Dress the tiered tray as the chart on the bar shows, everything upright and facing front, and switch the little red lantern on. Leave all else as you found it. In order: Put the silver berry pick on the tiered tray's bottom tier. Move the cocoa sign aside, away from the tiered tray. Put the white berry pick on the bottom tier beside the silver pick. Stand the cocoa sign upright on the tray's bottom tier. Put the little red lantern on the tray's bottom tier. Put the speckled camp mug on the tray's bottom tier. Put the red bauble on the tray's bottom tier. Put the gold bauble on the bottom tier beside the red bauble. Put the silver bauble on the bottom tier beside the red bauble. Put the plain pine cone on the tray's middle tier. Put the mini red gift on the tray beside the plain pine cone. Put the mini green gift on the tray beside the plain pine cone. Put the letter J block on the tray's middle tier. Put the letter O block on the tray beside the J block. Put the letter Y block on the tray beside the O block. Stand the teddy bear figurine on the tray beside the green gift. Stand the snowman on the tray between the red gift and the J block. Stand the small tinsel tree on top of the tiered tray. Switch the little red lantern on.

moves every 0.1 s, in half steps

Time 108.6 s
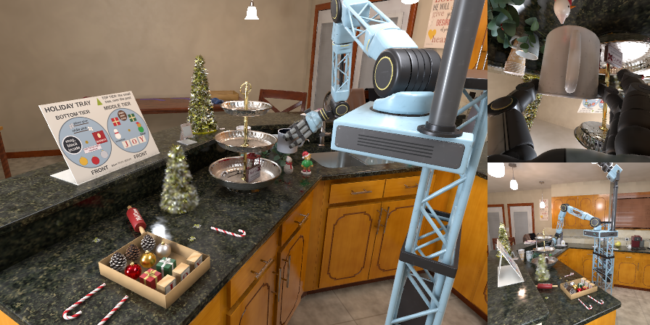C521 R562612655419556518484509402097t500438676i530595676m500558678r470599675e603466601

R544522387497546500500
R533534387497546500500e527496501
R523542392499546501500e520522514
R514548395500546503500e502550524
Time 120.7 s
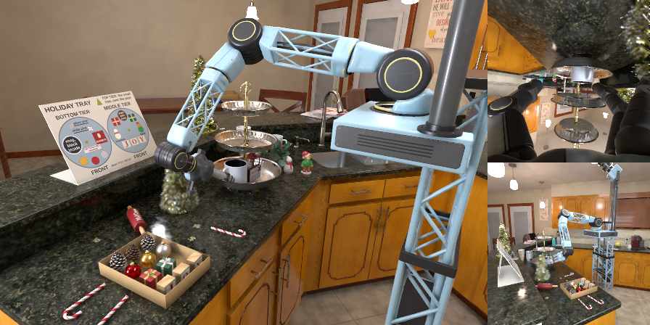C521 R478624541543553573413503549093t500438676i530624657m500555678r470623659e506502546

R470496419499488501500t500507500m500495500e473504444
R468496423497488500500t500505500m500495500e475508445
R465494420497486500500t500506500m500495500e476506444
R463494420499484501500t500508500m500495500
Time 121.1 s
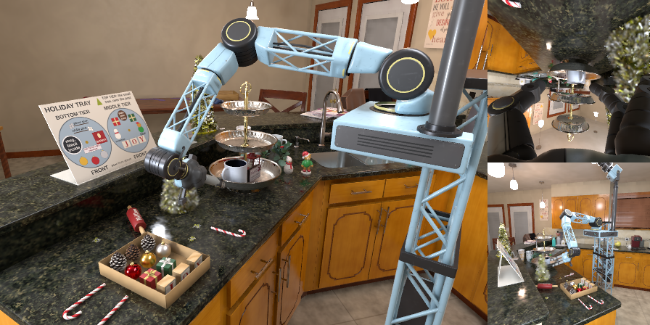C521 R471623524536554576409503541081t500445676i530624657m500550678r470623659e501503534

R463494423500484503500t500504500m500495500
R463494423497484503500t500505500m500495500
R464494422497484503500t500505500m500496500
R464494422497484503500m500495500
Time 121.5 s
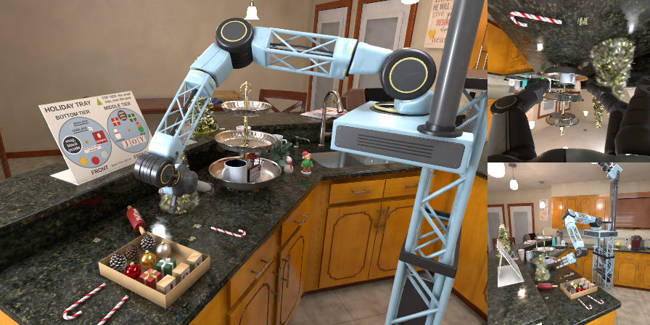C521 R463622508526556579405502530070t500451676i530624657m500544678r470623659e497503522

R463496423497482503500t500505500m500495500
R463496423497482503500t500505500m500495500
R463498423499482504500t500505500m500495500
R463500423497482503500t500505500m500495500e489514445
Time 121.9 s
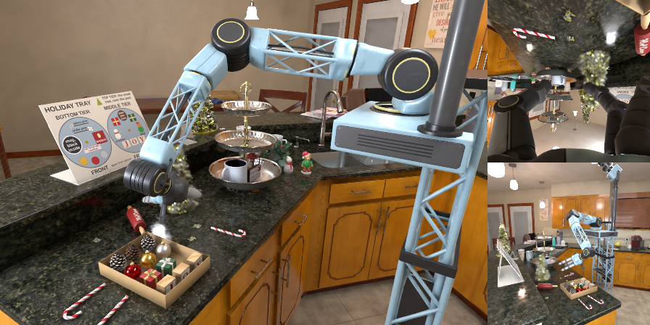C521 R455621492515557581402501518059t500456676i530624657m500539678r470623659e494504509

R463504423497482503500t500505500m500495500
R463506426497484503500t500505500m500495500
R463512426497482503500t500505500m500496500
R463516426497482503500t500505500m500495500
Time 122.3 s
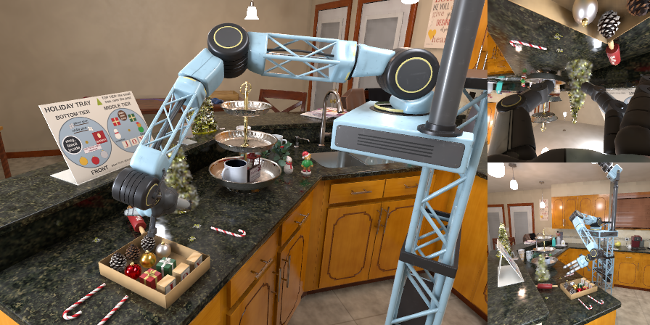C521 R446623477505559581400500506049t500461676i530625657m500533678r470623659e492508498

R461520427497482503500t500505500m500496500
R460526432496482504500t500505500m500495500
R460534435496482504500t500505500m500496500
R460538440496482504500t500505500m500495500
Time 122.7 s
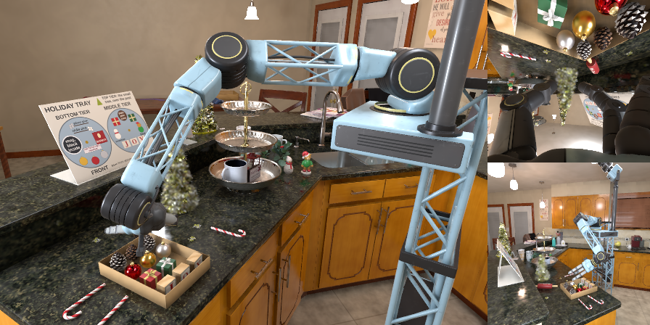C521 R438629462494561579400498494038t500466676i530625657m500528678r470623659e491514485

R465536450496484502500t500505500
R471532464496488502500t500505500
R484520482497492503500t500504499i500499500m500494498r500501499
R496508496t500509497i500496503m500486495r500498502
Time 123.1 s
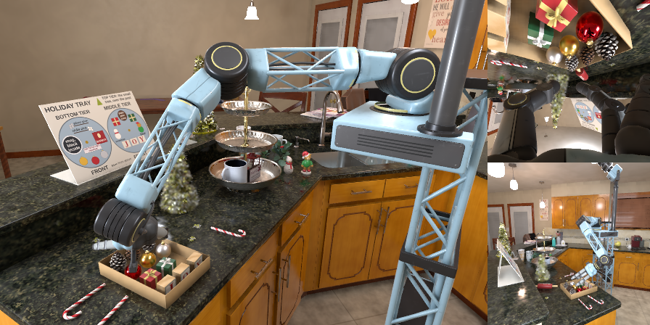C521 R433635456488562578401497487027t500472676i530623658m500523677r470623659e492520477

R500498500499498501500t500501500i500501499m500499500r500502498
Rt500500501m500505502
hold
Rr500503497
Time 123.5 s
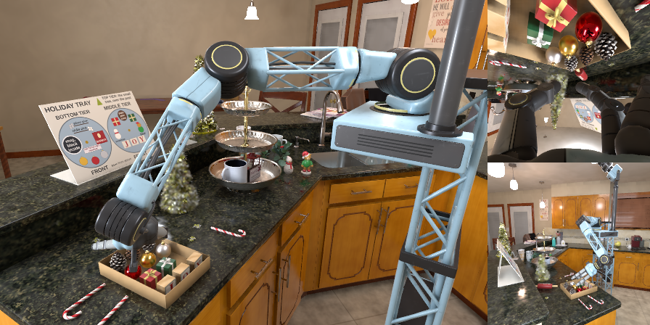C521 R433635455487562577401497487027t500473676i530625657m500524678r470622659e492520478

R499502499
R493512485500496500500
R487524471499492501500r500504496
R481542462497488500500
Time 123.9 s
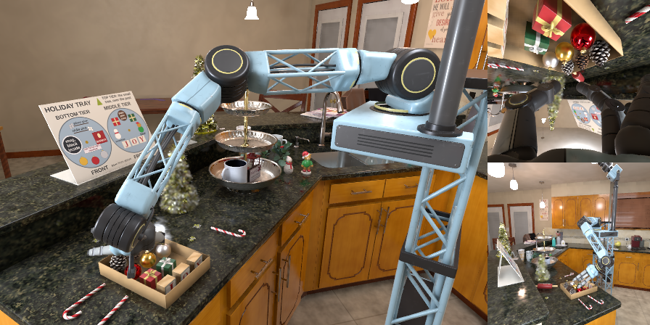C521 R430638451485563576401496483028t500473676i530625657m500525678r470622660e492522475

R477554467497488500500
R478554476494490500500
R484542488496492502500
R493524496
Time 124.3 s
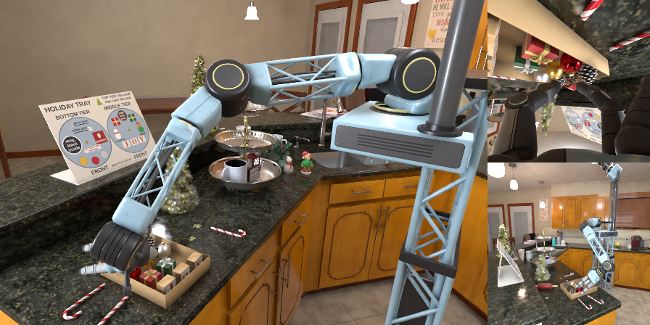C521 R426648447480564574403496478028t500473676i530625657m500525678r470622659e493530469

hold
hold
R499498501
hold
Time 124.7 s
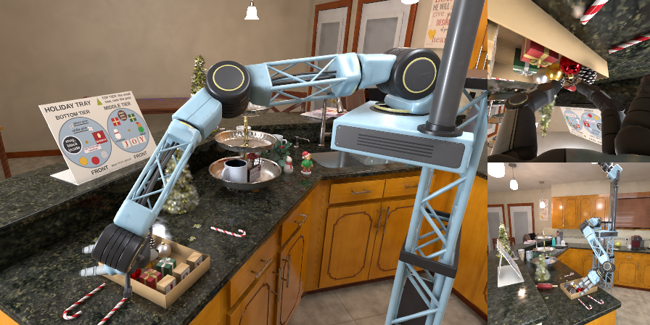C521 R426649447480565574403496477028t500473676i530625657m500525678r470622659e493531469

hold
hold
R494516506497502500500
R489532509496504499500t500502500m500498500r500503497
R492528509t500505500m500495500
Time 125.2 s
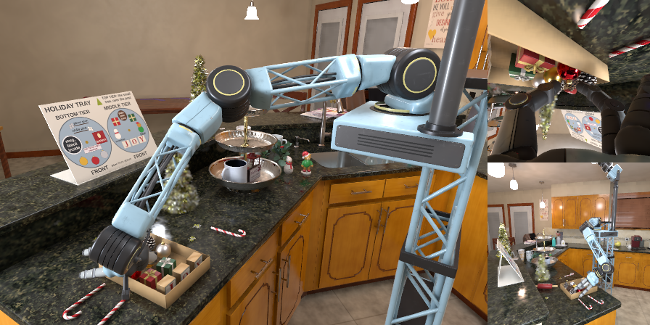C521 R425653448482566573402496479027t500474676i530625657m500524678r470622660e494534469

Rt500505500m500495500
Rt500505500m500495500
Rt500505500m500495500
Rt500505500m500495500
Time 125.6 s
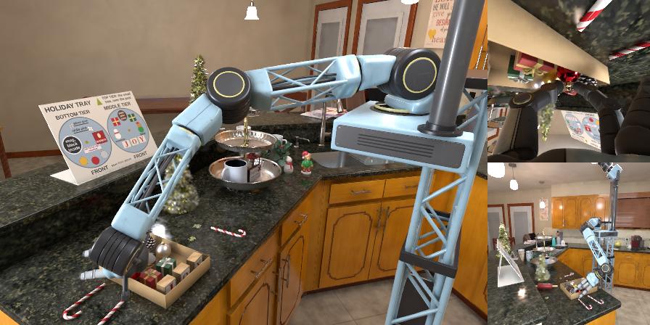C521 R425653448481566573402496479015t500479676i530625657m500518678r470621660e494535469

Rt500505500m500495500
Rt500505500m500494500
Rt500505500m500494500
R500500500t500502499i500498502m500496498r500503498
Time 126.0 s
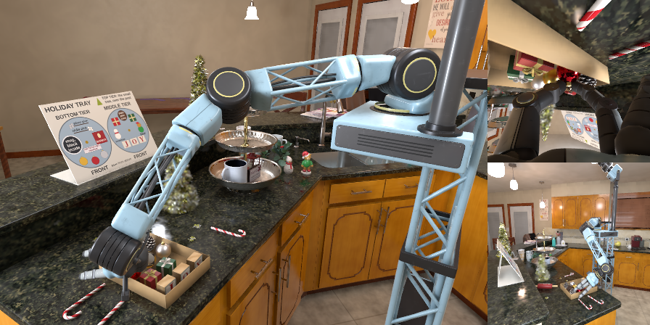C521 R425653448481566573402496479008t500483676i530625657m500514679r470621660e494535469

Ri500495504r500501499
Rr500499500
Ri500496503r500497503
Ri500496503m500497499r500495504
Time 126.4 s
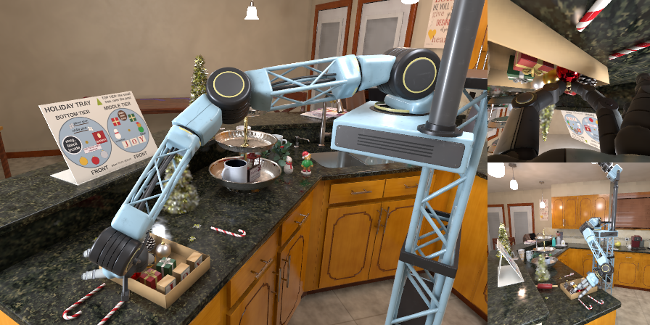C521 R425653448481566573402496479008t500483676i530620661m500514678r470621661e494535469

hold
hold
Ri500498502r500498501
R500498500
R500496500
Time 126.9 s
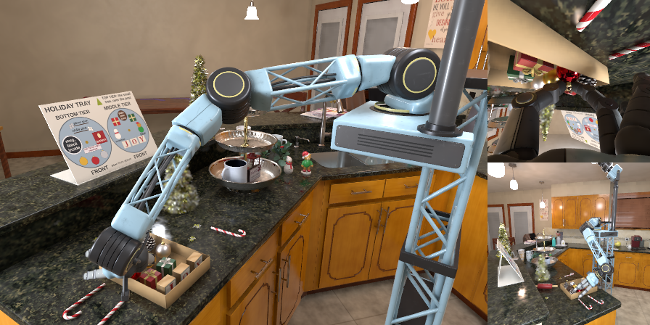C521 R425653448481566573402496479008t500483676i530617664m500514678r470616664e494535469

hold
R501494501
R501490501e497498509
R499484501
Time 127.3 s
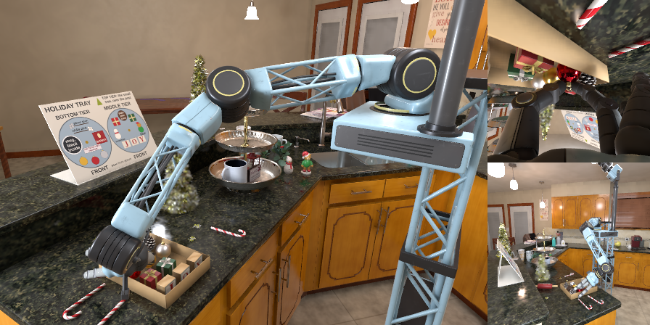C521 R424652448481566573402496479008t500483676i530616664m500514678r470616664e494534470

R499480504501502499500
R497468506
R499460504503500500500
R499468504
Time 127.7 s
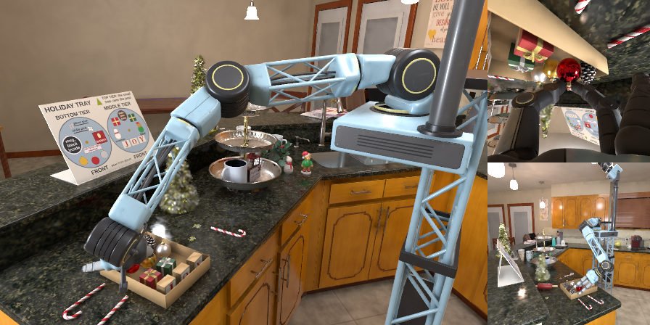C521 R424646449482565573402496479008t500483676i530616664m500514678r470616664e493530471

hold
hold
hold
R509474503500498500500
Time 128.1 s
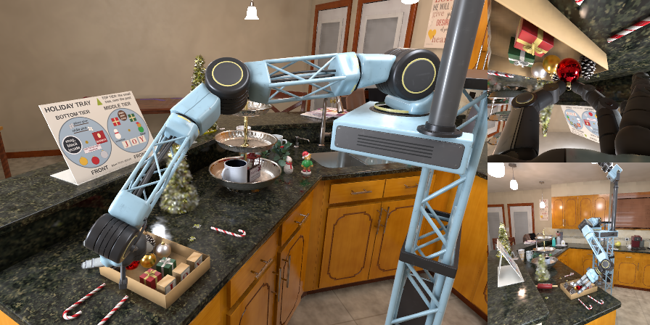C521 R424644449482565574402496479008t500483676i530616664m500514678r470616664e493529472

R521448509500494500500
R539432526499488501500
R556436542500484500500
R568442559500482500500
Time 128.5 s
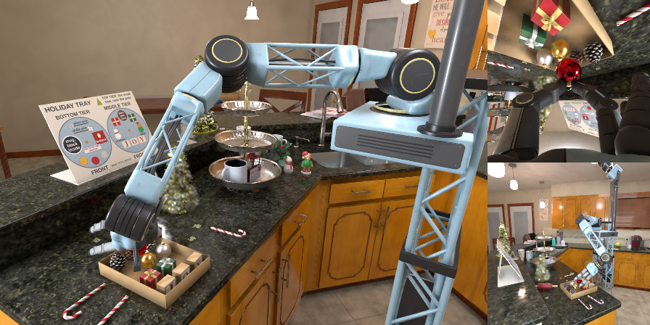C521 R429635452476565572404495473008t500483676i530616664m500514678r470616664e492513482

R577452567501482499500
R585462579500482497500e512420589
R591468587500480497500e518426592
R594478595500478497500e522430590
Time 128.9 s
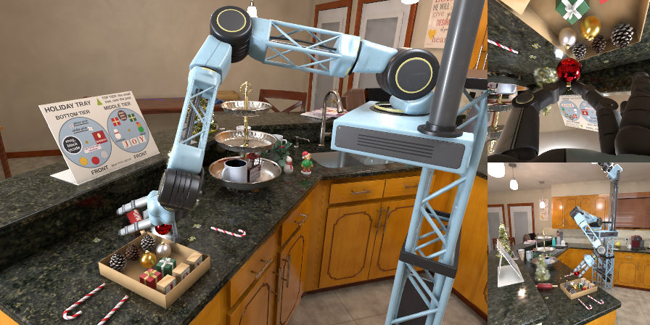C521 R448624469465565567410495457008t500483676i530616664m500514678r470616664e494495500

R597486601501478499500e525440581
R596496605501478499500e527446581
R593506608500476497500e529460583
R590516611500474497500e529474583
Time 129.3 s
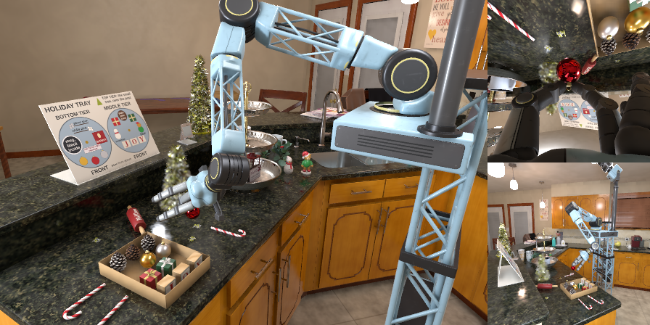C521 R467623490453565560419496441008t500483676i530616664m500514678r470616664e500484517

R588522611501472499500e526488580
R582530611501472499500e526502583
R578536613501472499500e528512587
R575540613500470500500e532524591
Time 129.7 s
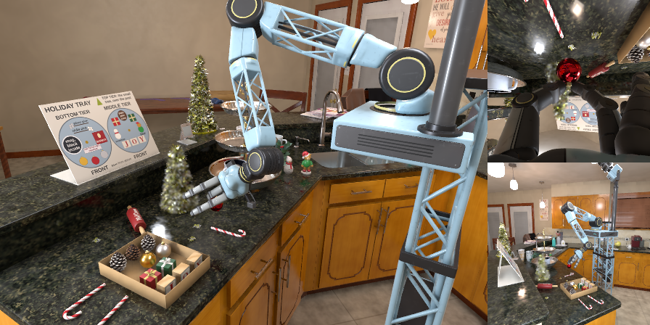C521 R482628510444565551431497428008t500483676i530616664m500514678r470616664e506483534

R572540607500468500500e535526591
R569538599500468500500e538528588
R565534592500468500500e542528584
R564528586499470501500
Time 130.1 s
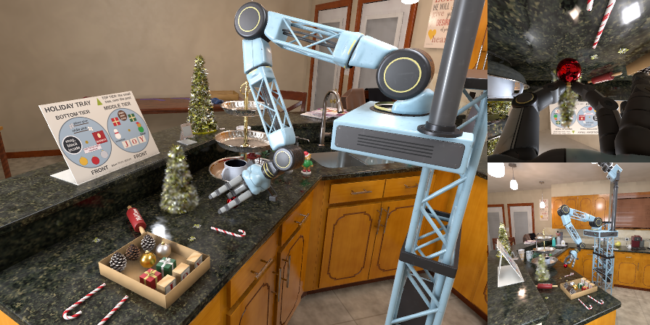C521 R497637533433565535451497413008t500483676i530616665m500514678r470616664e513489553

R566520582499472501500
R568510579499472501500e554502576
R573498577500472500500
R580486579500474500500
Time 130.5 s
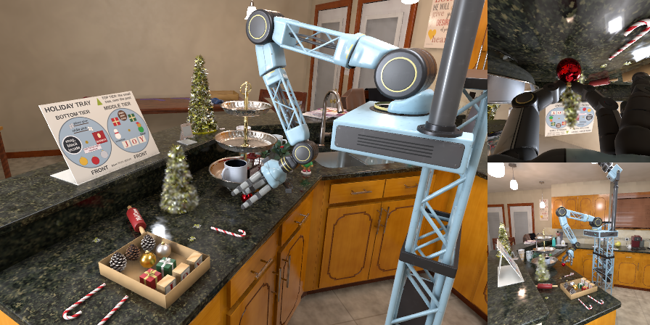C521 R509639548427565522467496406008t500483676i530616665m500514678r470616664e524490568

R585474581500476500500
R587462586500478500500
R584452594501480501500e586442554
R576446600500482503500e590440547
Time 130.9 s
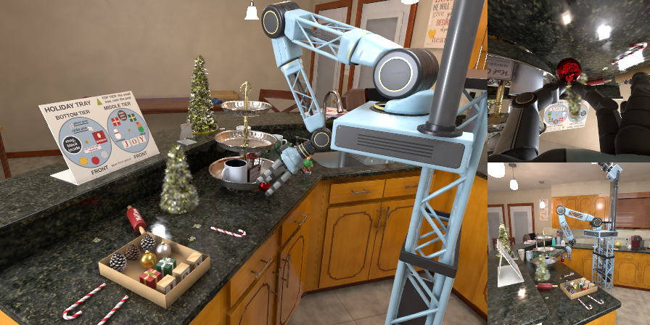C521 R529632567424565509485496401008t500483676i530616665m500514678r470616664e539481580

R561450602500484506500e580448538
R541460602500486508500e564466531
R521476600500488511500
R508492596499488513500
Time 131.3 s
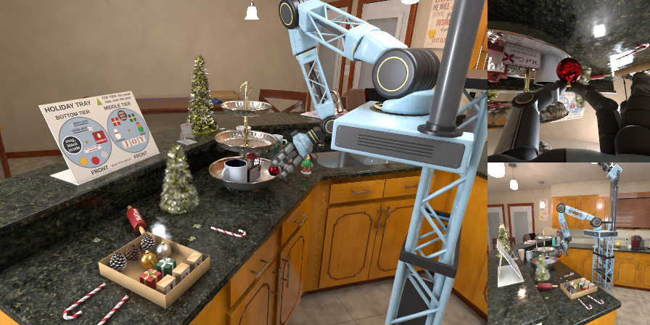C521 R539623587420561500496495400008t500483676i530616665m500514678r470616664e553473587

R497510591499486513500
R486526581500484511500
R473542569502482507500
R469556553503480500500
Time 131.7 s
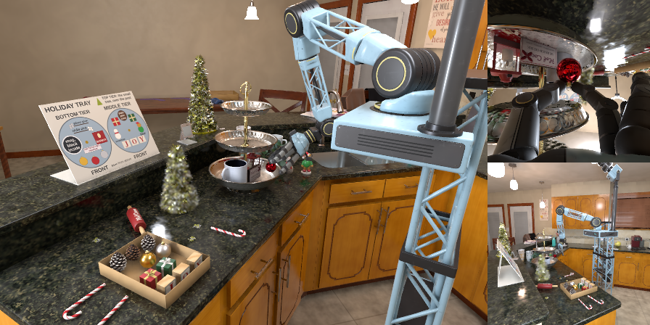C521 R536628604417554490508495400008t500483676i530616665m500514678r470616664e558482593

R470564532504480490500
R475562515507484484500
R479552505507492481500
R486536500505498483500
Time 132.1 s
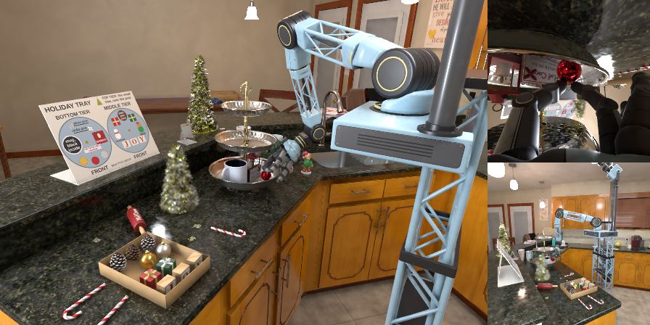C521 R531639608422560482520496402008t500483676i530616665m500514678r470616664e551491592

R492516500503500489500
hold
R500498500501500499500
hold
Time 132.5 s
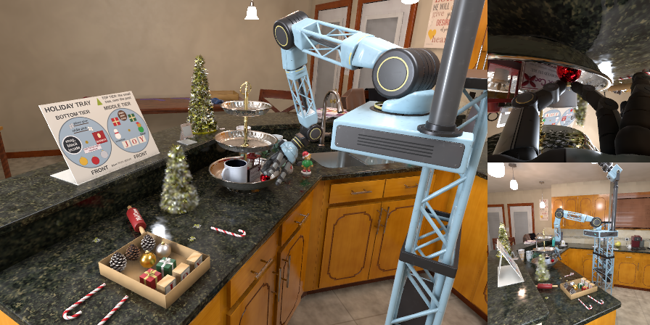C521 R530643608426565482520496402008t500483676i530616665m500514678r470616664e549491590

hold
R500502500
hold
R501504499
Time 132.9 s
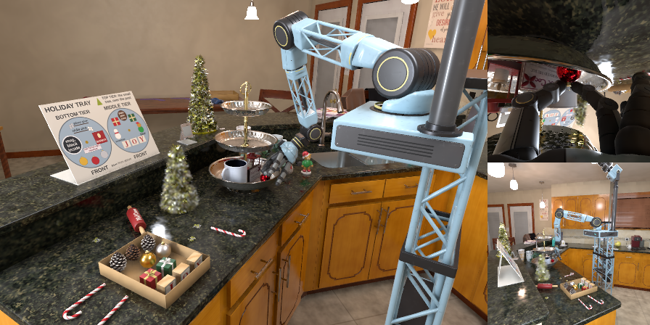C521 R530643609427566483520497402008t500483676i530616665m500514678r470616664e548491590

hold
R500504500
hold
R500504500
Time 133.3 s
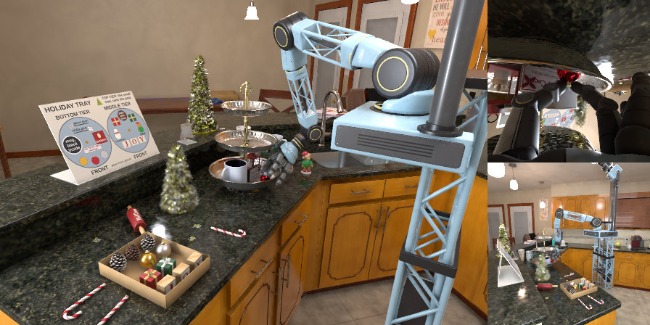C521 R530644609427566483520497402008t500483676i530616665m500514678r470616664e548492591

hold
R500504500
R500504500
hold
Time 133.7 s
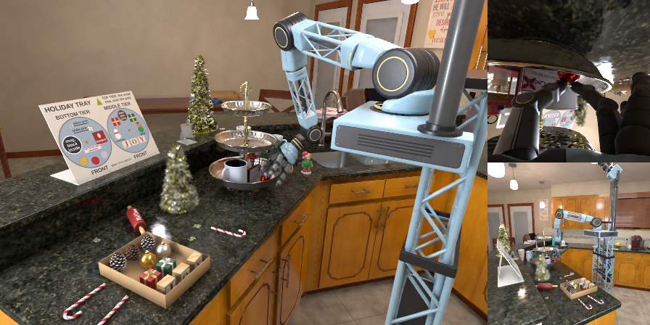C521 R530644609426565483520497402008t500483676i530616665m500514678r470616664e548493591

R500500500
hold
hold
hold
hold
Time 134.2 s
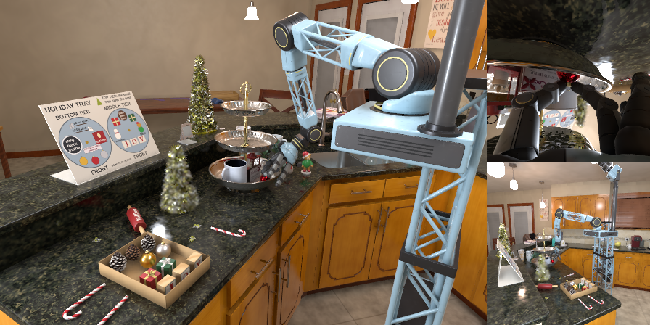C521 R530644609426566483520497402008t500483676i530616665m500514678r470616664e548493591

hold
R501500499
Rt500501500m500498499
Rt500501500m500499500
Rt500499500m500501500
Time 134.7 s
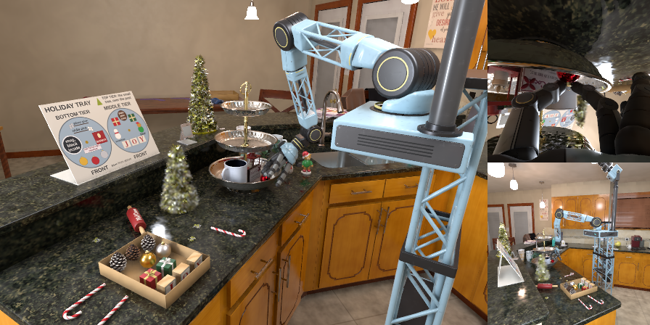C521 R530644608427566483520497402008t500483676i530616665m500515678r470616664e549493591

hold
Rt500499500m500501500
Rt500498500m500501500
Rt500496500m500503500
Rt500492500i500503498m500507500r500503498
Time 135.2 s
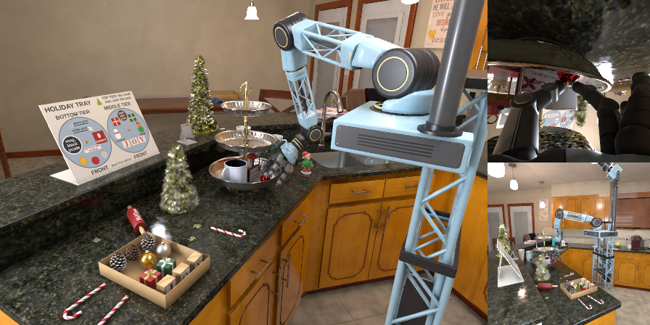C521 R530644608427566483520497402014t500480676i530616664m500517678r470616664e548493591

Rt500492500i500506495m500508500r500506496
Rt500495500i500506495r500507495
Ri500505496r500505496
hold
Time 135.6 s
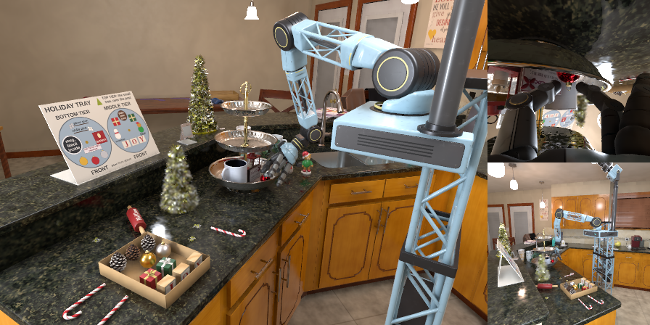C521 R530644608427566483520497402027t500474676i530622660m500524678r470623658e548493591

Ri500504496
Rr500501499
hold
hold
R510488501499500504500r500502498
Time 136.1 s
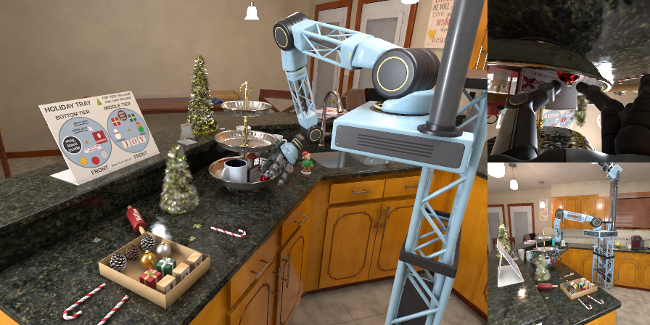C521 R530644608427566483520497402027t500474676i530624657m500524678r470623659e548493591

R523474499497500506500
R535462495497500506500
R542454485497500506500
R549454466499496504500
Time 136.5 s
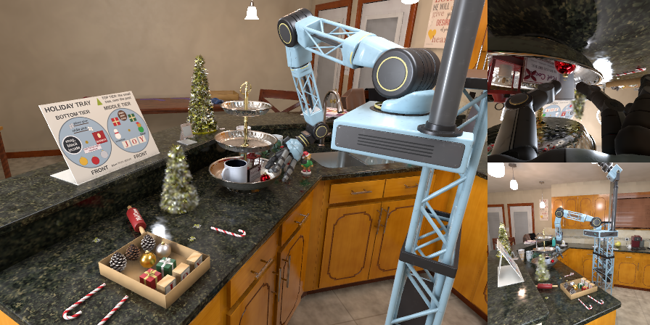C521 R536637607424563482520496402027t500474676i530624657m500524678r470623659e553488592

R553456451499492501500t500499500m500501500
R549462439500488500500
R542470432500486500500
R531478438500486500500
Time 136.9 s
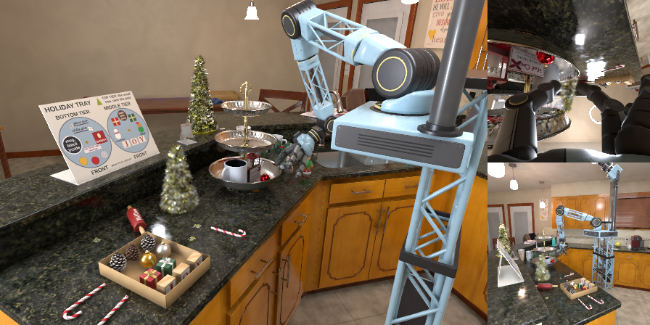C521 R547629595425562478526497404028t500473676i530624657m500525678r470623659e556481591

R519486451500490500500
R508494474
R501498490499496499500
hold
